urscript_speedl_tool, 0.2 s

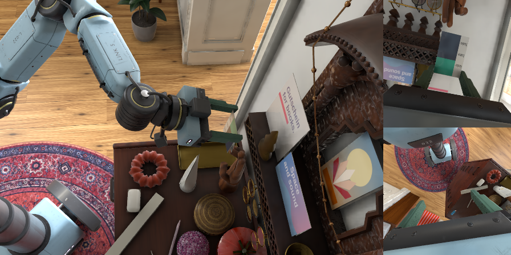R -338 562 134, 0 100 0, 62 0 78, 110. L 147 621 336, 94 34 7, -7 0 100, 59. Camera 987, 9 88 46, 100 -10 0

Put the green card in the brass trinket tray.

speedl(in_tool([0.000, -0.001, 0.028, 0.00, 0.00, 0.00]), a=5) # right
rq_move(0) # right
speedl(in_tool([0.027, 0.000, 0.009, 0.00, 0.00, 0.00]), a=5) # left
rq_move(122) # left
